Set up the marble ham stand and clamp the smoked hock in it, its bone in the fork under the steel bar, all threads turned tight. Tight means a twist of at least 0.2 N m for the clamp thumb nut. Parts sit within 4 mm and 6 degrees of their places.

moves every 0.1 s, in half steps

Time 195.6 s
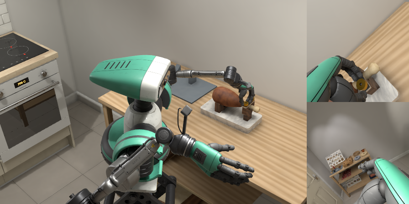C534 R546704461590538522527491404096t515488623i521606624m504606625r487607622l472604602e431736449 L594798668500600499420500440030t516475624i524431625m506431626r490460565l479461559e497764689

L502502496500408502500
L500500494502444502500
L498500496502480502500
hold
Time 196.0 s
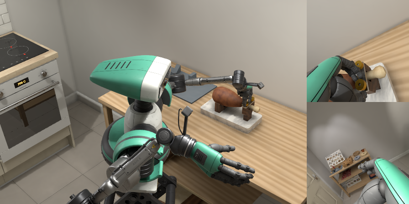C534 R547704460590538522527492404096t515488623i521606624m504606625r487607622l472604602e431736449 L595798668501600500453500412030t516475624i524431625m506431626r490460566l479461560e508773681

hold
hold
hold
L502500498500496500500t499496500i500504500m500505499
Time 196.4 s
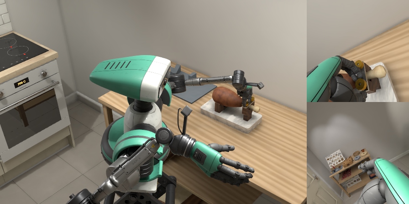C534 R547704461590538522527492404096t515488623i521606624m504606625r487607622l472604602e430736449 L595798668500600500453500412029t515475624i524431625m506431626r490460566l479461560e508773681

L500500500500492500500m500505499
L500500500500494500500i500504500m500505500
Lt500497500i500503500m500499500
L500498500500512500500t501493498i499503499m500503499
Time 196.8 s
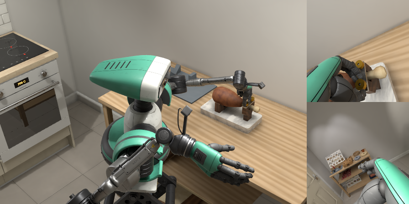C534 R546704461590538522527492404096t515488623i521606624m504606625r487607622l472604602e431736449 L595798668500600500455500410022t515472624i524435625m506434625r490460566l479461560e509774680

L500498500500534500500t502479493i498510497m500510496r500499498l500500498
L500500502500564500500t503473490i498513496m499514494r500500497
L500500502500590500500r500500497l501500497
L498500500500602502500t503472489i498514495m500513494r500500497
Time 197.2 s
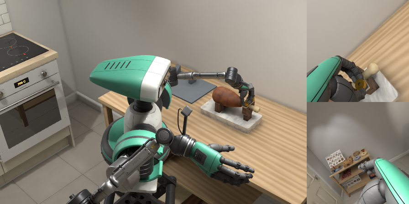C534 R546704460590538522527492404096t515488623i521606624m504606625r487607622l472604602e431736449 L595798668499600500416500445018t516470624i524436625m505436624r490460563l479461557e498766688

L500498500500602500500t503471488r500500497l501499497e439380539
L502498498498596500500t502470488i497516495m500515494r500500497
Re502500500 L502498498498590500500t502472489i498514495m499514495r500500497l500500498e482408508
L504496498500586498500t502475491i498513496m499513495r500499497l500500498
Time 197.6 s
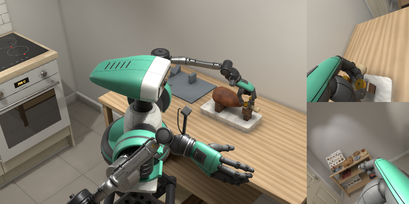C534 R546704461590538522527492404096t515488623i521606624m504606625r487607622l472604602e431736449 L594798668499600500401499513018t514470624i524437625m506436625r490460559l479461554e490744693

L502496502500582498500t503477492i498511497m500511496l500500498
L502498502498574500500t502485495i498507498m500507497
L500498500498546500500t500495499i500502499m500502499r500501501l500500501
L500498498500518498500t499500500i501500500m500499500
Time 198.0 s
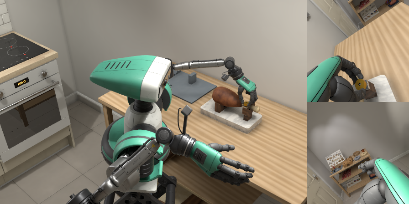C534 R547704461590538522527491404096t515488623i521606624m504606625r487607622l472604602e431736449 L595798668500600499415500553020t515471624i524436625m506436625r491460558l479460553e493757691

L498498500502506500500t499501500i500499500m500499500
L498498500502494500500t499501500i500498500m500498500
L500498502500458500500t499502500i500498500m500498500
L500496500500428500500t500503500i500497500m500496500
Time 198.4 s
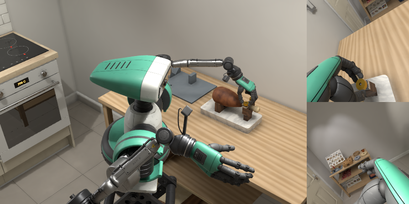C534 R547704461590538522527492404096t515488623i521606624m504606625r487607622l472604602e431736449 L595798668499600500407499536025t514473624i525433625m506433625r491461559l479460554e491752692

L498496496500418500500m500498500e488424504
L500498494500416500500r500500502l500500502
L502500498498412498500t500501500i500499500r500500504l500500504
L500504504498408498500m500499500r500500503
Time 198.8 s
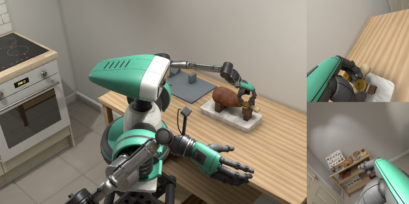C534 R546704460590538522527492404096t515488623i521606624m504606625r487607622l472604602e430735449 L594798667500600500402499481029t515475624i524432625m506431625r491461561l478461556e490750692

L500500504500408500500i499499500r500500502l501500503
L500502500500410502500r500500502l500500502
L500502496500410502500
L500502496502416502500r500500502l500500501
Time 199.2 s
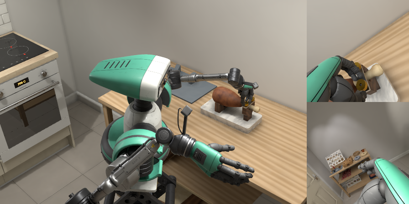C534 R546704461590538522527492404096t515488623i521606624m504606625r487607622l472604602e430735449 L595798668501600499442500419030t515476624i523431625m506430625r491461564l478461559e502769685

L500502496502446502500
Lr499499501
Lr499499501
hold
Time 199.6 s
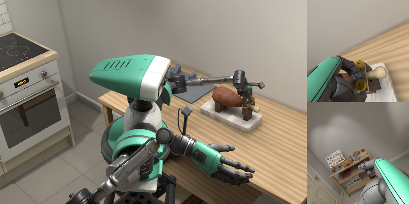C534 R546704461590538522527492404096t515488623i521606624m504606625r487607622l472604602e430735449 L595798668500600500456500410030t515476624i523431625m506430625r490460566l479461560e509773680

hold
hold
L500500498500498500500t500496500i500505500m501505500
hold
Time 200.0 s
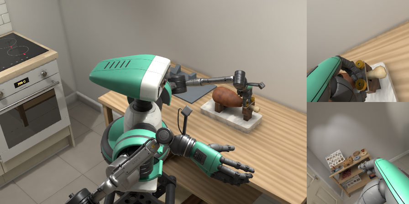C534 R547704460590538522527492404096t515488623i521606624m504606625r487607622l472604602e430735449 L595798668500600500456500410026t515474624i523433625m506433625r490460566l478461560e509773680

L500500500500498500500t500496500i500505500m500505500
Lt500496500i500505500m500505500
L500500500500502500500t501500500i500501500m500501500
L500500498500506500500t502483495i499508497m499508497r500500499l500500499
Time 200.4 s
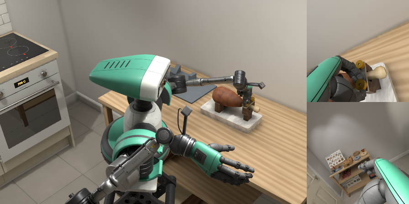C534 R546704461590538522527492404096t515488623i521606624m504606625r487607622l472604602e430735449 L595798668500600500456500410022t515472624i524436626m507436626r490460566l478461560e509773680

L500500498500516500500t504468487i498516494m499515493r500500497l501500497
L500500500500526500500t505461481i497520492m499519490
L500498500500530500500t504464482r500500497
L500498500500532500500t504463483i497521492m499519491r500500497l501500498
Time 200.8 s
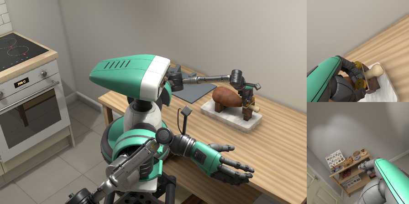C534 R546704461590538522527492404096t515488623i521606624m504606625r487607622l472604602e430735449 L595798668500600500440500420017t516469624i524436625m506436625r490460562l479461557e505771683

L500498500500532500500t503465484i497520492l501500498
L500498500498530500500t503467485i497519493m500517492r500500497l500500498
L500498500498522500500t502470487i496516494m501514493l500500498
L500498500500516500500t502473489i497514495m501513494r500499497l500500498
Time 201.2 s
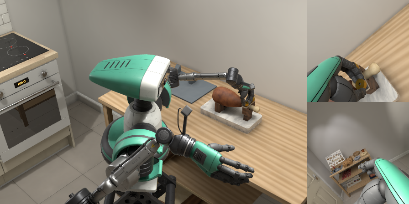C534 R546704461590538522527492404096t515488623i521606624m504606625r487607622l472604602e430735449 L595798668500600500425500434017t516469624i524437625m506437625r490460559l479460554e500768686

L500498500500514500500t501476491i497513496m500512495l500499498
L500498498500512500500t501477492m500511495r500499498l500499498e488484512
L500498498500512500500t501478492i498513496r500499499
L500498498500514500500t500479493i498512496m500511496r500499499l500499499
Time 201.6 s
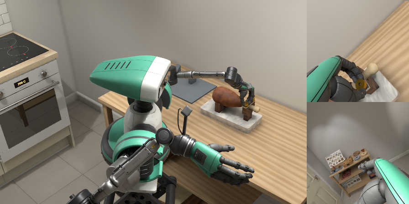C534 R546704461590538522527492404096t515488623i521606624m504606625r487607622l472604602e431736449 L595798668500600500420500440018t516470624i524437625m506437625r490459557l478459552e498765688

L502498500500514498500r500499499
L500498500500512500500t501477492i497513496m499511495r500499499l500499499
L500498500500512500500r500499499
L500498500498514500500
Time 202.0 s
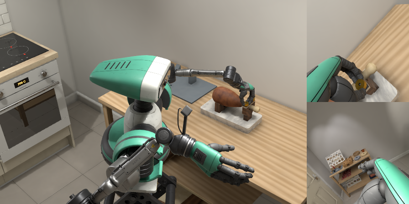C534 R546704461590538522527492404096t515488623i521606624m504606625r487607622l472604602e431736449 L595798668500600500414500449018t516470624i523437626m505437625r490458556l478458551e496762689

L500498500500514500500t500475491i498514495m500511495r499499500
L500498500500512500500
L500498500500512500500
L500498498500514500500t500475490m500512495
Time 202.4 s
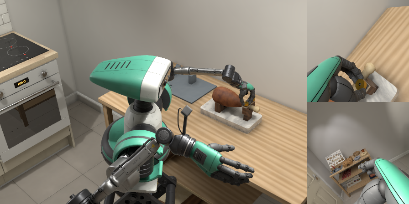C534 R546704461590538522527492404096t515488623i521606624m504606625r487607622l472604602e431736449 L595798668500600500409500458018t516470624i524437625m505437625r490457556l478458551e494759691

L500498498500514500500
L500498500500514500500
L500498500500514500500
L500498498500514500500t499474490i498515495
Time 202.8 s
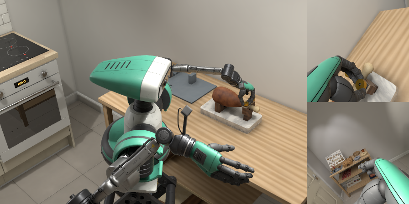C534 R546704461590538522527492404096t515488623i521606624m504606625r487607622l472604602e431736449 L595798668500600500406500467018t516470624i524437625m505437625r489457556l478458551e492756692

L500498498500512500500t499473490
L500498500500512500500
L500498500500514500500t499474490
L500498498500514500500
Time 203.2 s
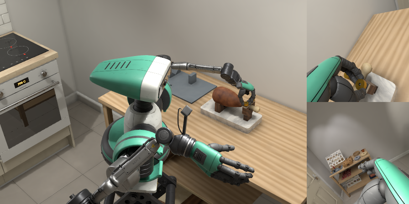C534 R546704461590538522527492404096t515488623i521606624m504606625r487607622l472604602e431736449 L595798668500600500403500476018t516470624i524437626m505437625r489457556l478458551e491752692

L500498498500514500500t498476491i497514495m501511495
L500498498498514500500
L500498500498514500500
L500498498500514500500
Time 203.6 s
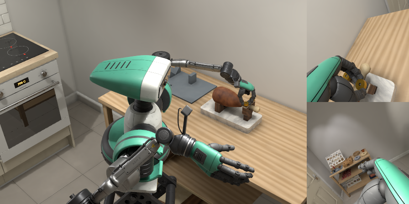C534 R547704461590538522527492404096t515488623i521606624m504606625r487607622l472604602e431736449 L595798668500600500401500485018t516470624i523437626m506437625r489457556l478458551e490748693

L500498498500514500500
L500498498500514498500
L500498500500514500500
L500498498500512500500t497481494i499511497m500508497
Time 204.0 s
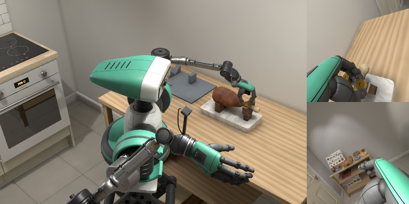C534 R546704461590538522527492404096t515488623i521606624m504606625r487607622l472604602e431736449 L595798668500600500400500495018t517470624i523437626m506437625r489457556l478458551e490744693

L500498498500504500500t498494498i500504499m500503499
L500498498500496500500t499500500i500499500m500499500
L500498498500492500500t499501500m500499500
L500500498500488500500t499501500i499498500m500498500
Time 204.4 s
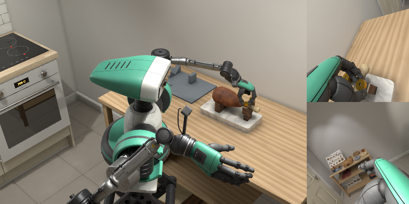C534 R547704461590538522527492404096t515488623i521606624m504606625r487607622l472604602e431736449 L595798668500600500400500493022t517472624i523435626m506435626r489457556l478458551e490744693

L500500498500488500500t500502500i500498500m500498500
L500500500500486500500t500504500i500496500m500495500r500501501l500501501
L498500502500460500500t499504500r500500503
L498498502500430500500t499502500r500501504l501502505
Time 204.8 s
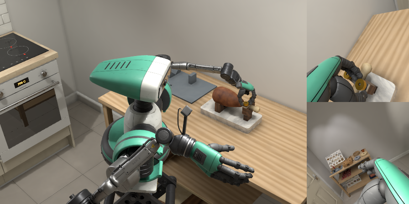C534 R546704461590538522527492404096t515488623i521606624m504606625r487607622l472604602e431736449 L595798668500600499405500468030t516476624i523431626m506431626r490458558l478459552e491752692

L500500500500414500500r500502507l501501504
L502500498500418500500t499500500l501501506
L502500498502450500500r500501505
L500500498502482502500r500500502l501501503
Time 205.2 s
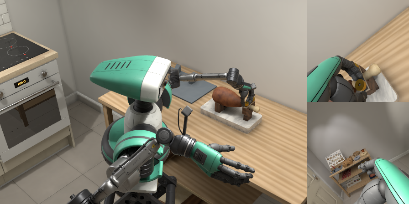C534 R547704460590538522527492404096t515488623i521606624m504606625r487607622l472604602e431736449 L595798668501600499429500430031t515476624i523431626m506430626r490460564l478461558e501768686

Lr500500502
hold
hold
hold
L500500500500502500500t500494500i500506500m500506500
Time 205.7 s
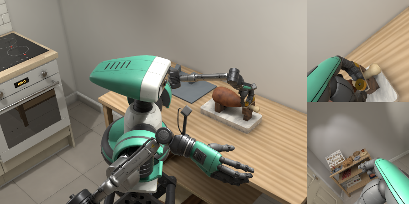C534 R546704461590538522527492404096t515488623i521606624m504606625r487607622l472604602e431736449 L595798668500600500430500429031t515476624i523431626m506430626r490460566l479461559e502769686

Lt500489500m500512500
L500498500500502500500t500490500i500507500m500506500
L500498500500504500500t500500499i500502499m500502499
Lt501484494i499510496m500509495r500500498l500499499
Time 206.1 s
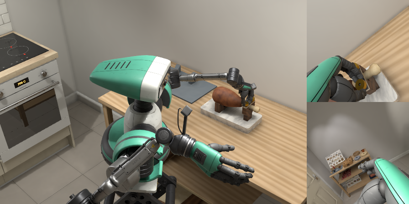C534 R546704461590538522527492404096t515488623i521606624m504606625r487607622l472604602e431736449 L595798668500600500428500430021t515471625i524436626m506435626r490460566l479461559e501768686

L500500500500502500500t503468486i498517493m499517491r500500497l500499498
L500498500500506500500t504466486i498518494m499518492l501500497
L500498498500512500500t503469487i498515495m499515493r500500497l501499497
L500498498500514498500i497515495r500500497
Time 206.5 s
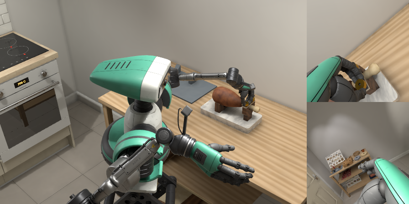C534 R547704461590538522527492404096t515488623i521606624m504606625r487607622l472604602e431736449 L595798668500600500425500434017t516470624i525438625m505437625r490460563l479461556e500768687

L500498500500514498500t503468486i496516494m500516493r500500497l500500498
L500498500500514500500t503464483i496519492m500518491r500500497l500500498
L500498498500514500500t503460480i497522491m500520490l500500498
L500498498500514500500t502459478i497523490r500499497l500499498
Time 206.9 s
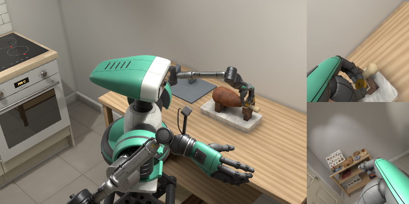C534 R546704461590538522527492404096t515488623i521606624m504606625r487607622l472604602e431736449 L595798668500600500419500442017t518469624i524437625m505438625r490460560l479460553e497765688

L500498498500514500500l500499498
L500498498500514500500r500499498
L500498498500514500500
L502498498500514500500t499461479r500499499l500499499
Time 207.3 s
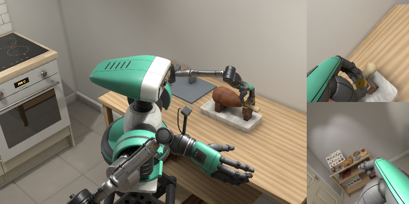C534 R546704461590538522527492404096t515488623i521606624m504606625r487607622l472604602e431736449 L595798668500600500413500450017t520469624i523436625m505438625r490459557l478459552e495763690

L502498498498516500500
L500498498498516500500t497461480r500499499
L500498498500514500500t498470487i498518493m500514493
L500498498500506500500t498489497i499506498m500505498
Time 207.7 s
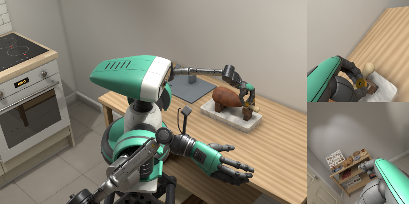C534 R546704461590538522527491404096t515488623i521606624m504606625r487607622l472604602e431736449 L595798668500600500409500458017t521469624i523436625m505438625r490458556l478458551e494760691

L500498498498496500500t500501500i500499500m500499500r500501501
L500498498500490500500t499501500m500498500
L500498498500488500500t499502500i500499500m500498500
L500498500500488500500t499502500i500498500m500498500
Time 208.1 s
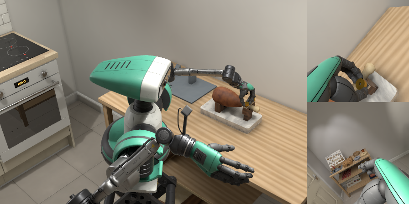C534 R546704461590538522527492404096t515488623i521606624m504606625r487607622l472604602e431736449 L595798667500600500411500454022t521471624i523433626m504436625r490459557l478458551e495761690

L500500500500490500500t499506500i500495500m501495500r500500501l500501501
L500500500500494500500t497505500m501494500r500501504l501502503
L500500500500492500500t496503500i500499500m501496500l501502506
L500500502500470502500t496500500m501499500r499499505l500500504
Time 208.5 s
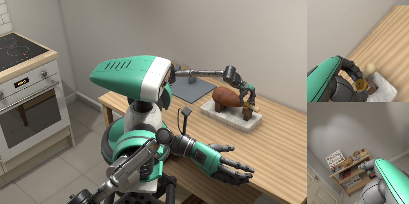C534 R546704460590538522527492404096t515488623i521606624m504606625r487607622l472604602e431736449 L595798667500600500415500448032t518476624i523429626m505430625r490460560l479460554e496763689

L500500502500450500500r500500505l500500502
L500500498500462500500r500500504l500500502
L500500498t499500500
Lr500500501
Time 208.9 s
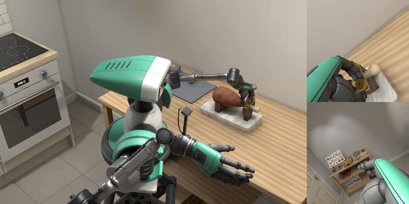C534 R547704460590538522527492404096t515488623i521606624m504606625r487607622l472604602e431736449 L595798667500600500430500429030t516476624i523430626m506430625r490460565l478460557e501769686

Lr500500501l500500501
hold
Ll501500501
Lt500495501i500507500m500506500l501501501
